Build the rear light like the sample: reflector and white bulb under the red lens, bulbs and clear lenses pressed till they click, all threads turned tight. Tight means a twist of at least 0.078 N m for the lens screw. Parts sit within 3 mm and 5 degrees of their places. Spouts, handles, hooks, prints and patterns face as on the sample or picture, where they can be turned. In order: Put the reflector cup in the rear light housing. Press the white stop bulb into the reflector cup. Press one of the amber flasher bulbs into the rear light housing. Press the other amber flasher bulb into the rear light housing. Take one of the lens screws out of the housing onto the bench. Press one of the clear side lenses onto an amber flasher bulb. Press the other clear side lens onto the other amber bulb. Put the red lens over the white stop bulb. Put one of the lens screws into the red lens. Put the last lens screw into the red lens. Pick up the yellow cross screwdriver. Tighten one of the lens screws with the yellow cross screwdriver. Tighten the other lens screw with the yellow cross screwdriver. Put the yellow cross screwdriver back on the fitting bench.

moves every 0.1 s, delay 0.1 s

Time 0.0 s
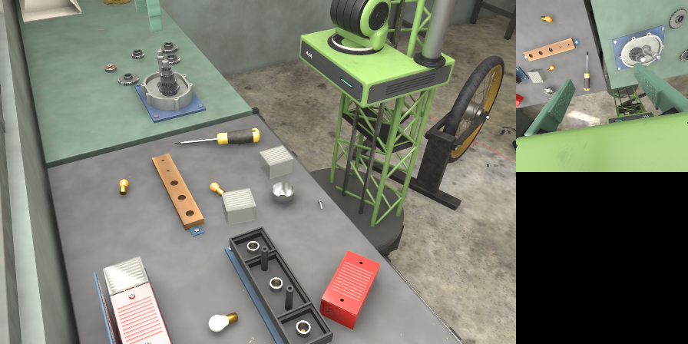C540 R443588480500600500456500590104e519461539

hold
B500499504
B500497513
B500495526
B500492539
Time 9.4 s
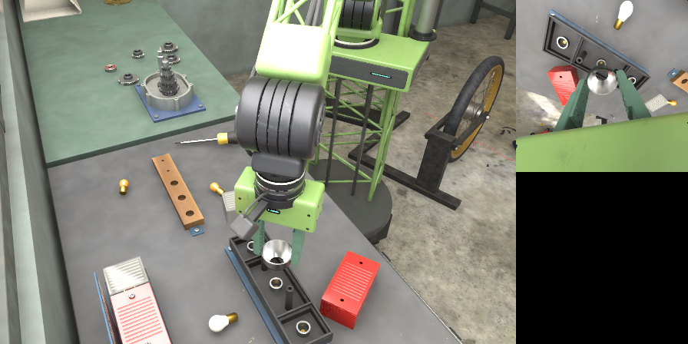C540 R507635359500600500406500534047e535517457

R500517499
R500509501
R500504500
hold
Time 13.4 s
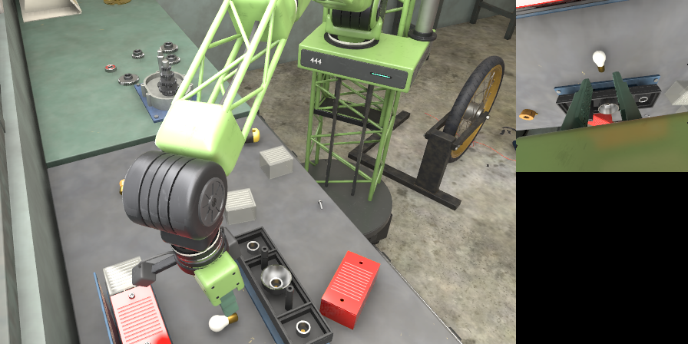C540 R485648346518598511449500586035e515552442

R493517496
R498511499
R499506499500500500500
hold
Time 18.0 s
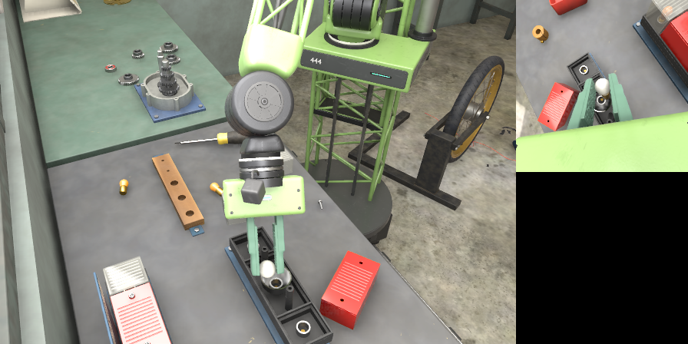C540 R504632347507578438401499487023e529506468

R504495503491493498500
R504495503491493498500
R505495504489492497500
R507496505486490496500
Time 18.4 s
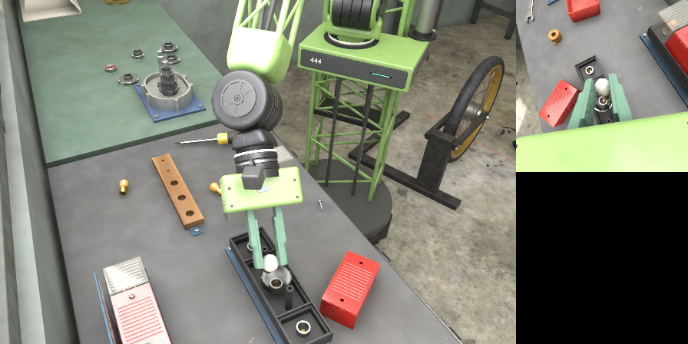C540 R506630349515569429402499478023e526505470

R505496507484490496500
R506500508482489494500
R507506508479487492500
R503515507482489493500
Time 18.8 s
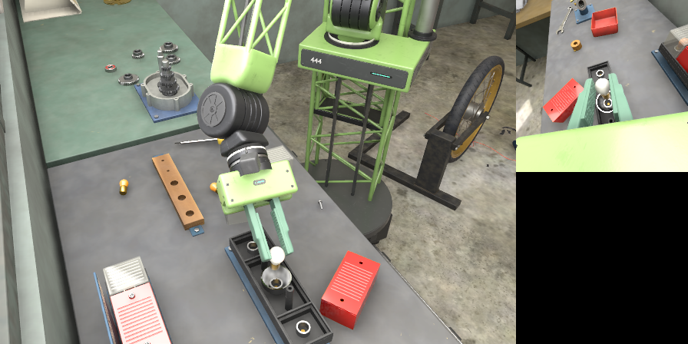C540 R509629352532548418407498463023e520507470

R501520504490494496500
R502518502
R501512500
R500505500
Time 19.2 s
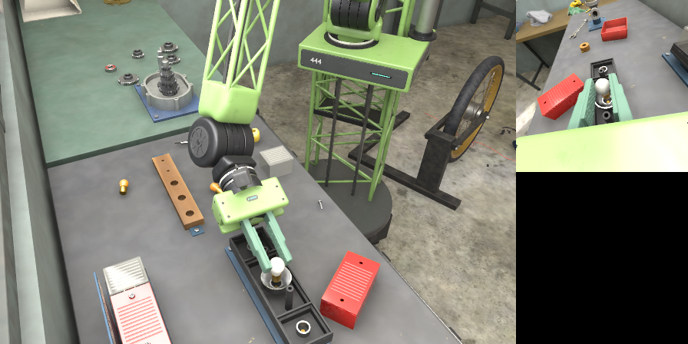C540 R509637353540535415410498456023e512518465

hold
hold
hold
R501500500500500500490
R501501500
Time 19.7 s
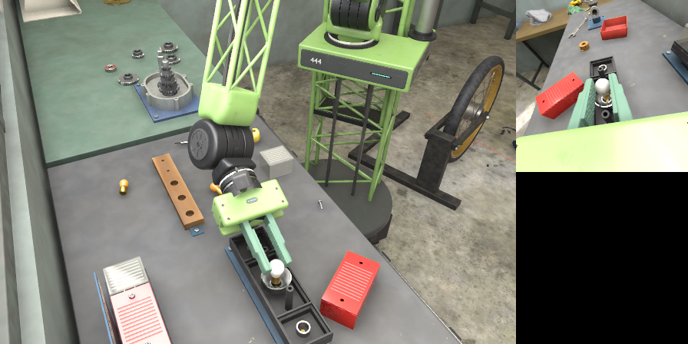C540 R509638354540535416410498456023e512519464

R501502501
R500503501
R500505500
R500506500
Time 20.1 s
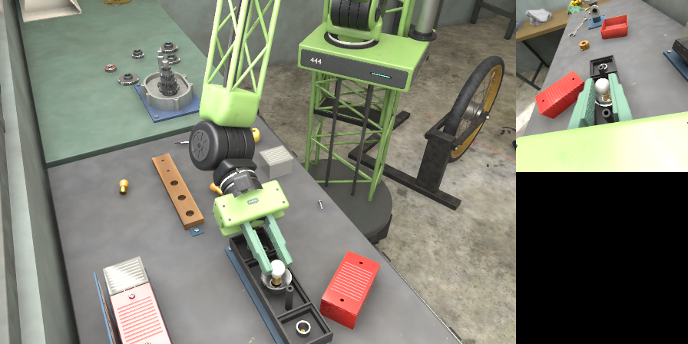C540 R509638354540535416410498456023e512519464

R500506500
R500506500
R500506500
R500505500
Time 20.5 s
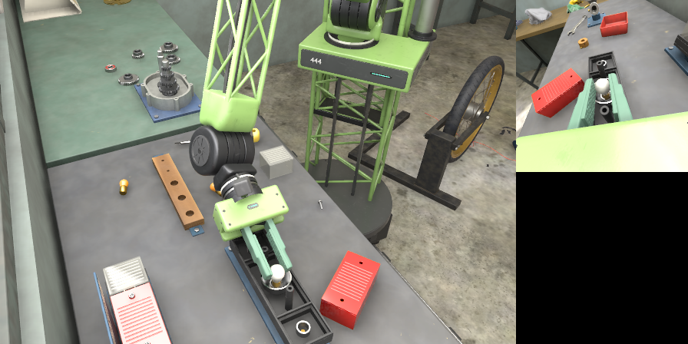C540 R509642354540535416410498456023e511521463

R500505500
R500508500
R500510499
R500513499
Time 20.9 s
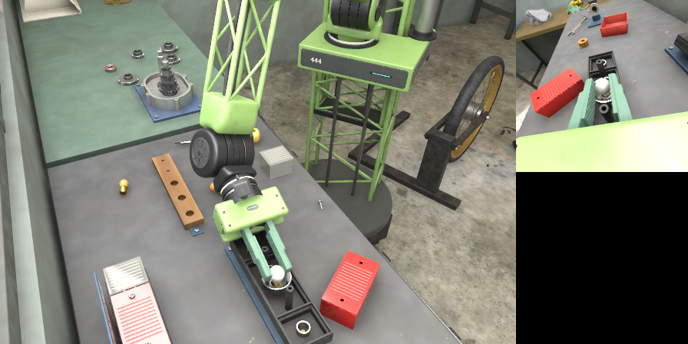C540 R509642354540534415410497456023e510522462

R500515499
R500501499500500500500
R500502499502500500500
hold
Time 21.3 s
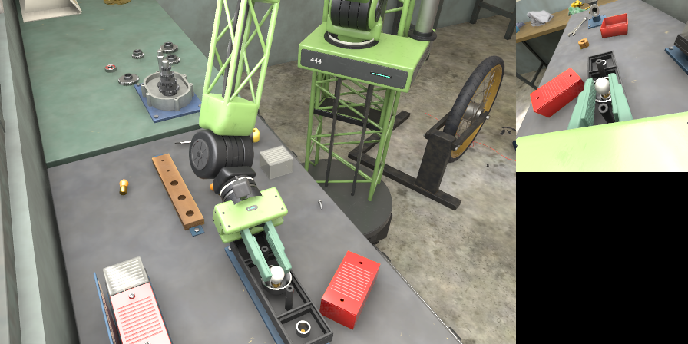C540 R509642354541534415410498456023e510522462

hold
hold
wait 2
R500501500501501501500
R500500500501501501510
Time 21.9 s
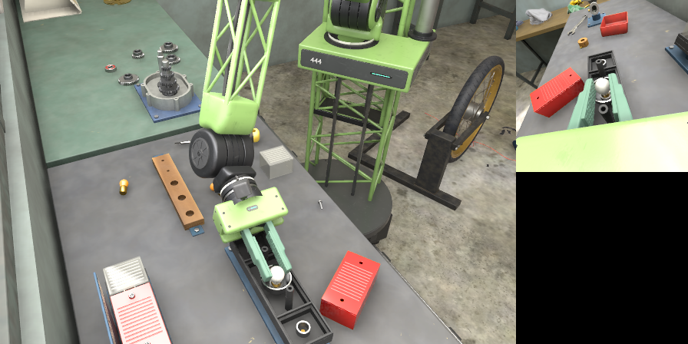C540 R509642354540535415410498456023e510522462

R500500500501500500504
hold
R500499500
R500496500500500500506
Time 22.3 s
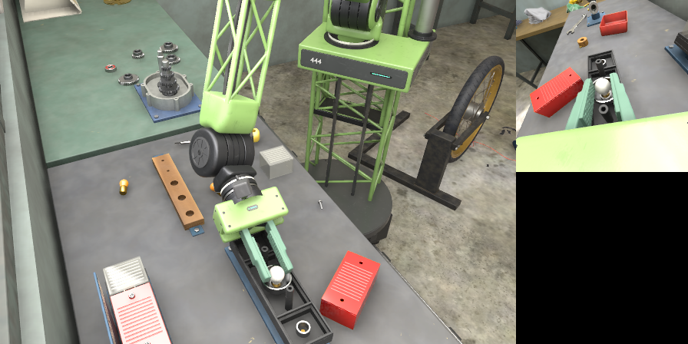C540 R509642354540536416410498456027e511521462

R500491500
R500486501
R499480503
R497477506501500501500
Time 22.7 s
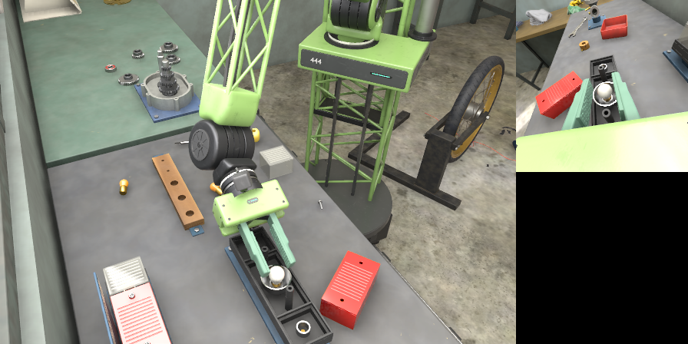C540 R509637354540536416410498456033e512519464

R492483517504499502500
R488493530506497503495
R482506541510495505500
R480515548515494507500
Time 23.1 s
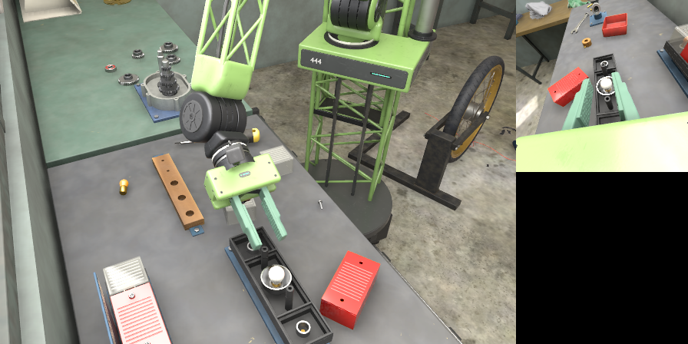C540 R504632366541545421412498453028e509509474

R478518552518493509500
R477518553518492510500
R477518553518491511500
R477518554518491512500
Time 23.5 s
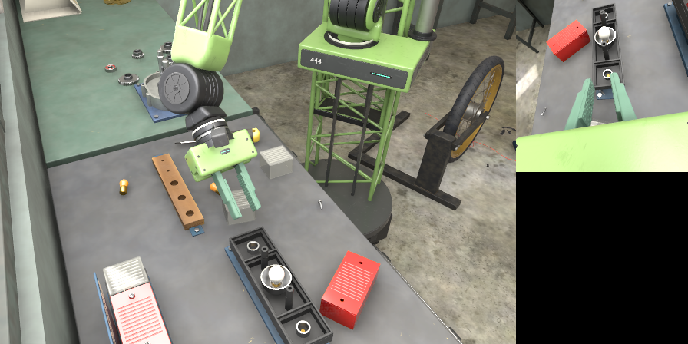C540 R496639386541566437417499444028e506503481

R476518554518492513500
R475517554517492513500
R476516553514493511500
R477516550511495508500
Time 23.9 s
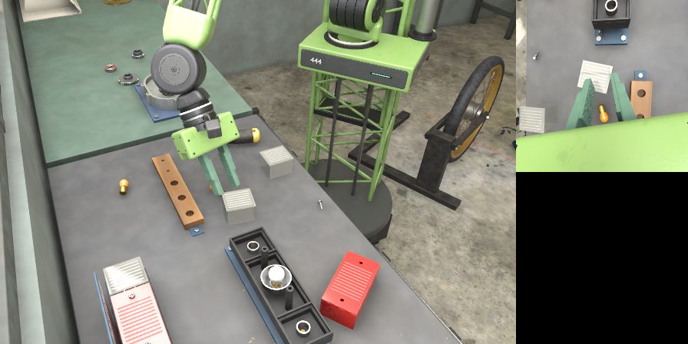C540 R484647412532587462425499434028e502497490

R483515536507497505500
R490514522
R496514511502499501500
R498511504
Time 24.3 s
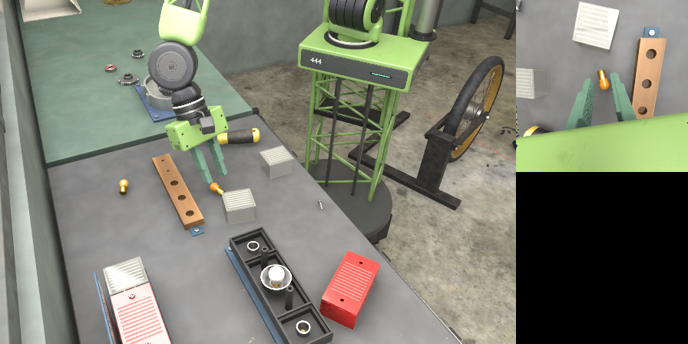C540 R479652423530590468427500432028e499497493

R500507500
hold
hold
hold
R500502500
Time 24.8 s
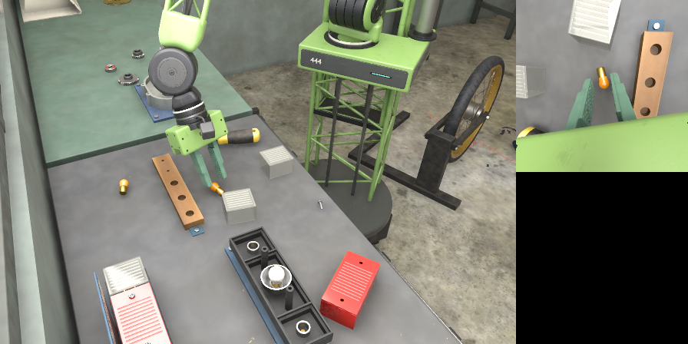C540 R479655424529591469427500431028e497499492

R500504500
R500508500
R500510500
R500509500
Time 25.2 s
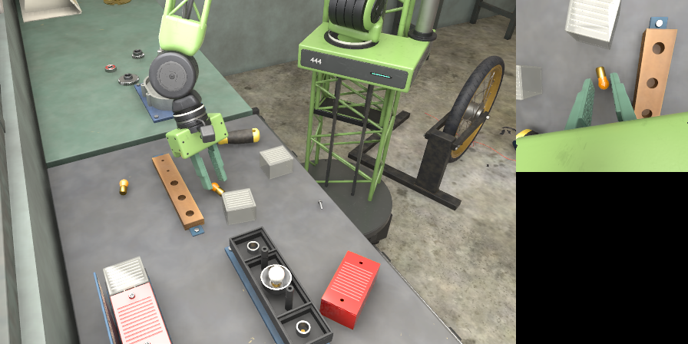C540 R479657424529591470427500431028e497500491

R500507500
R500505500
hold
hold
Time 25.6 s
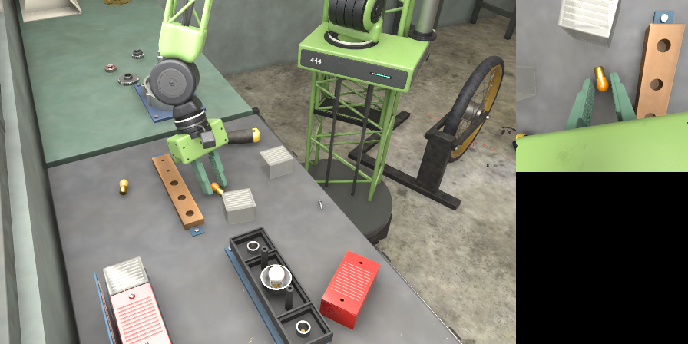C540 R479660424529591469427500431028e496503489

R500500500
hold
hold
R500500500500501500483
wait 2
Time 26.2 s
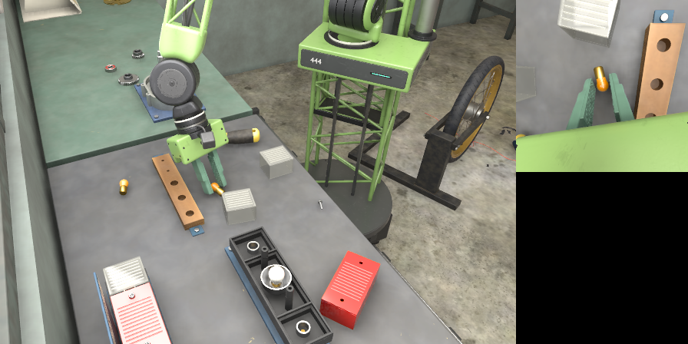C540 R479660424529591469427500432020e496503489

hold
hold
hold
R500499500
R500493500
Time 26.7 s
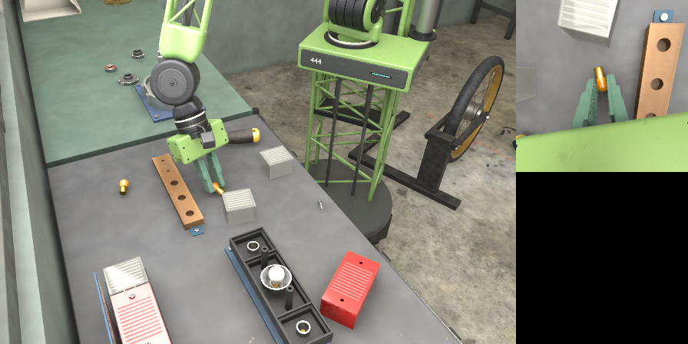C540 R479660424529591469427500432017e496503489

R500486499
R502475496501502501500
R504468492502505502500
R508469487504509504500
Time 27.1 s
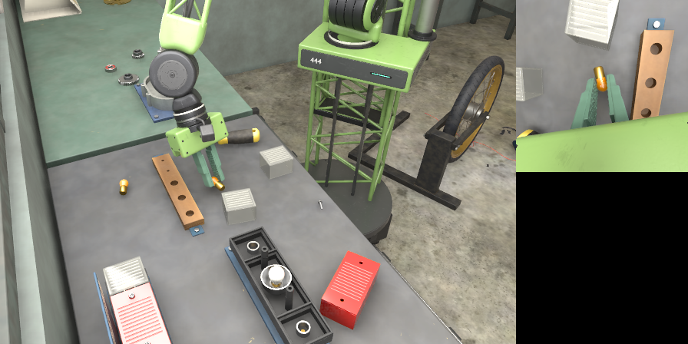C540 R479654423528591469426500433017e498499492

R510474481506512505500
R511481480507513505500
R510487482508514505500
R509492483508515505500
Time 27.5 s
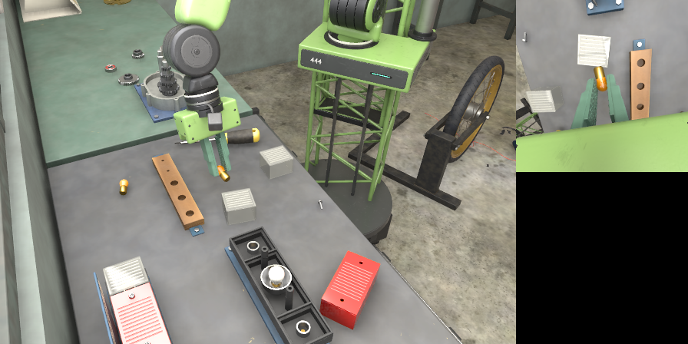C540 R483642416517595473416500446017e510491493

R509495484508514504500
R509495486508514503500
R508497486509515503500
R510497484510517503500
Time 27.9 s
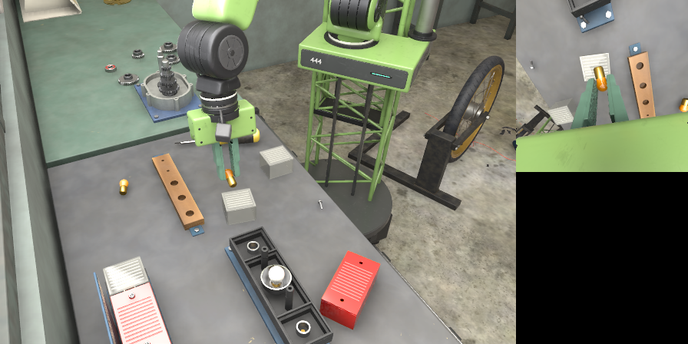C540 R487639409507598483406500465017e519491488

R511496483511518502500
R512495480512520502500
R514494476514524501500
R518494472517527499500
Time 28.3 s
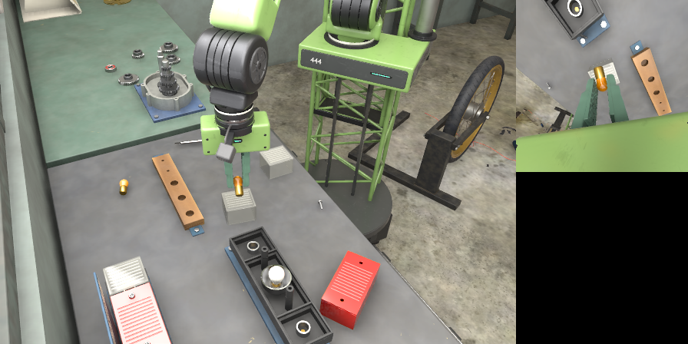C540 R492637400500600501400500496017e526498477

R519493469518529497500
R520493466519531495500
R521492463519533491500
R521493460519535488500
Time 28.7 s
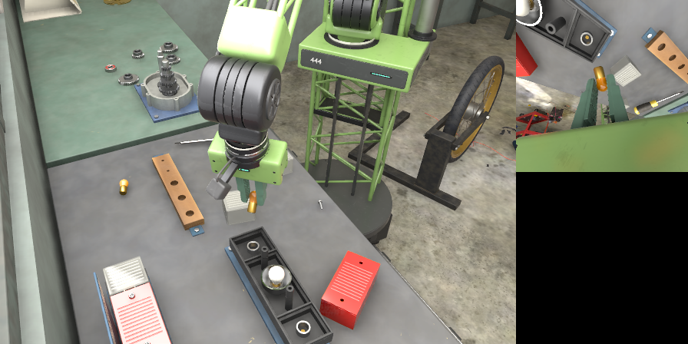C540 R501633386512596526409500541017e526516460

R521492458518536485500
R521492455516537482500
R519491454513538479500
R518491454511538477500
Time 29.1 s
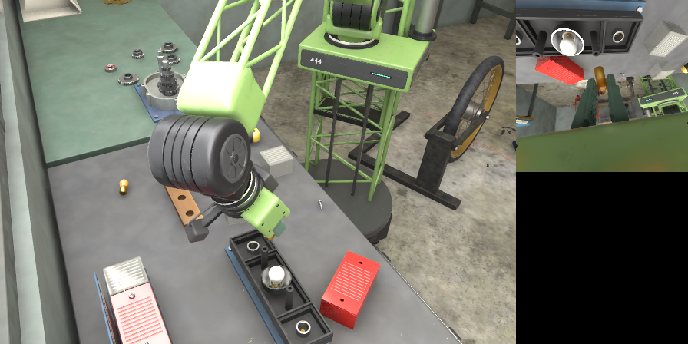C540 R509630370543583534437500578017e520536449

R518493452508537477500
R517498449504535478500
R515508454501529481500
R511521466499520486500
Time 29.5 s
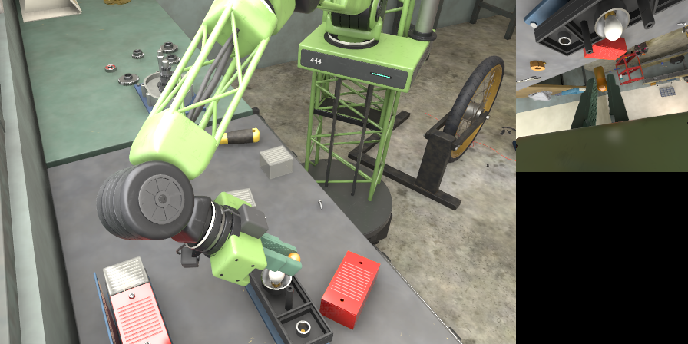C540 R517628349579560511486500599017e510554443

R506528478499513492500
R502529489499507496500
R500521496
R499513499
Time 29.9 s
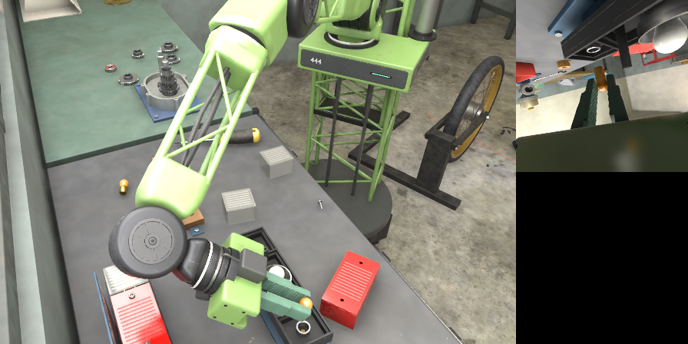C540 R520638339587549494507501600017e508563441

R499505500
hold
hold
hold
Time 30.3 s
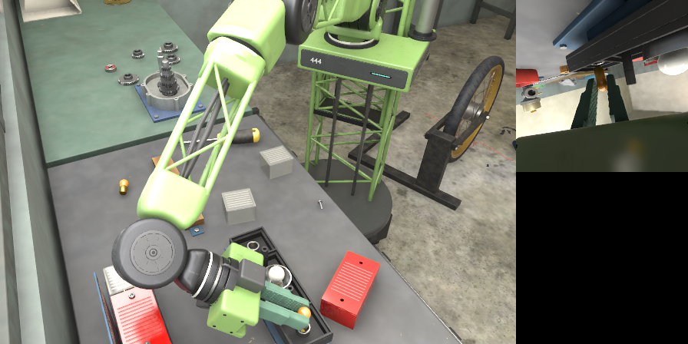C540 R520641338587549493507501600017e507565440

R500500500500500500490
R501501500
R501503500
R500505500
R500506500
R500505500
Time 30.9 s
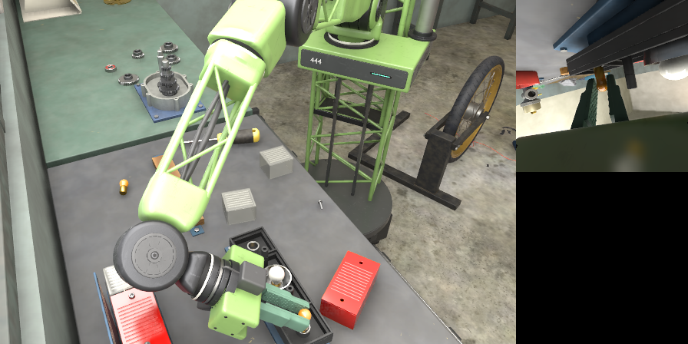C540 R520643339587548493507501600017e507566440

R500505500
R500506499
R500506499
R500506499
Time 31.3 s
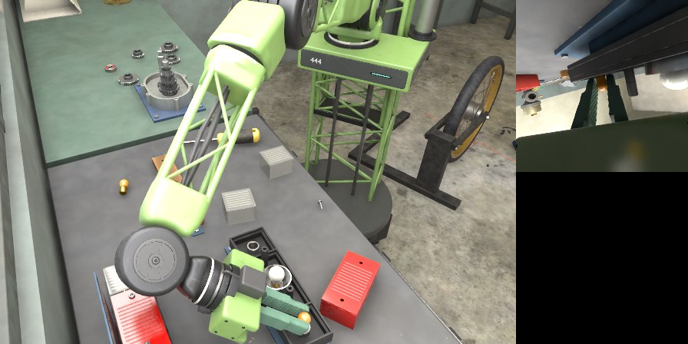C540 R520646339587549493507501600017e507568439

R500506500
R500509500
R500511499
R500513499
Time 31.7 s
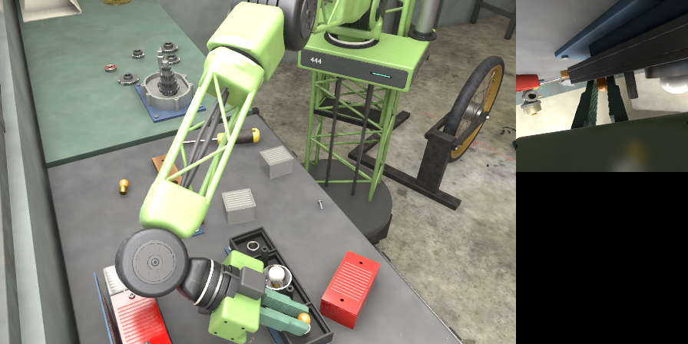C540 R520646339588548493507502600016e507568439

R500516499
R500518499
R500502499500500500500
R500502499500500501500
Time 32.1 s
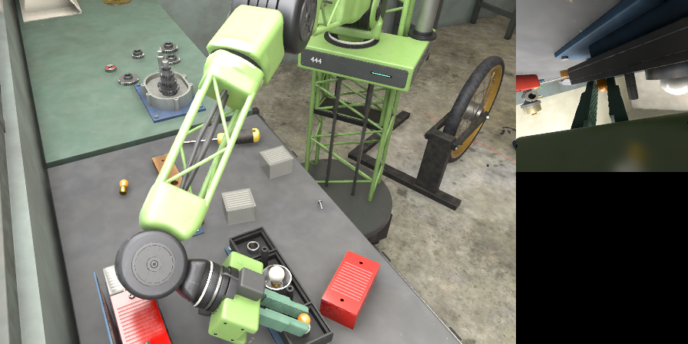C540 R520646339588546493507501600017e507569439

hold
hold
hold
hold
R500500500500500500500
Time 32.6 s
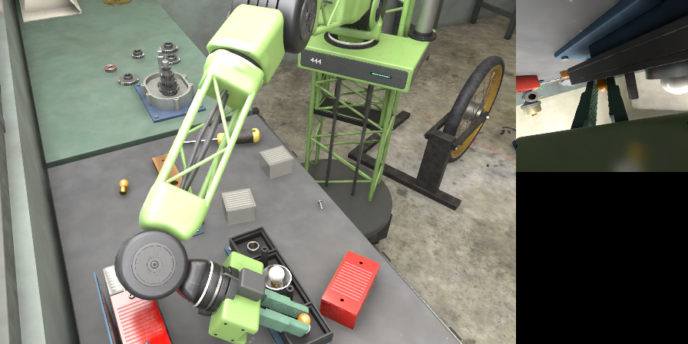C540 R520646339588547493507501600017e507569439

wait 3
R500500500500500500510
R500500500500500500506
hold
hold
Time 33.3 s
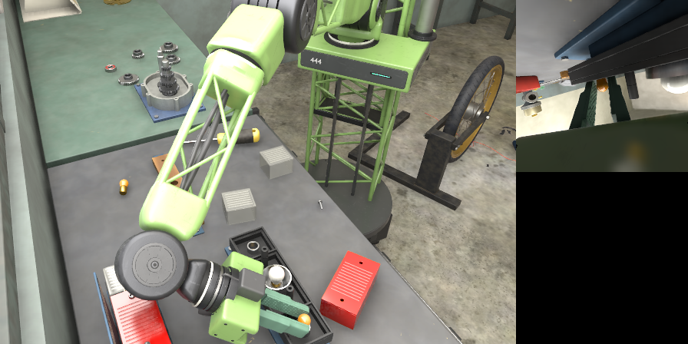C540 R520646339588547494507500600023e507569439

R500500500499500500504
R500495500499500501500
R499488500
R499477501500500502500
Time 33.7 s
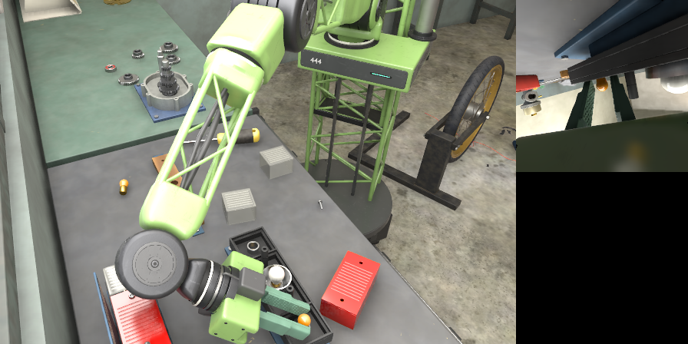C540 R520645339588548493507501600027e507568440

R497470503
R490471512500497502500
R480481521500494504500
R470494532500490509500
